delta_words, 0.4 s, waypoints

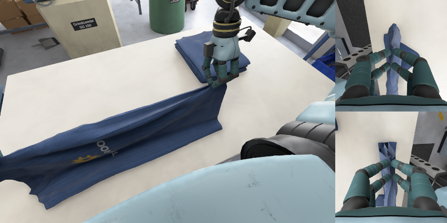R 151 328 304, 11 97 -24, 39 -26 -88, 1, tips 19 -10 129, 19 7 129, -19 10 129, -19 -8 129. L -396 328 67, 10 97 -24, -39 26 89, 1, tips 19 11 129, 19 -6 128, -19 -8 129, -19 8 129. Base. Camera 542, 0 86 52, 100 0 0

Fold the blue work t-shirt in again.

R left 8 down 18 away 19 tipnear 3 tipright 2 close 1t499523486i500467475m500465475r500535474 L left 8 down 19 away 20 tipnear 4 tipright 2 close 1t500476486i500531477m500533475r500466475
